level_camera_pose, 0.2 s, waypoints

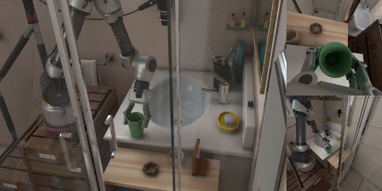R -90 813 1050, -22 85 -48, -92 -1 40, 69. Camera 878, -4 54 84, 100 7 0
R477703513478585452408499540069

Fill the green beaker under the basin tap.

R495698535498585447400499503055
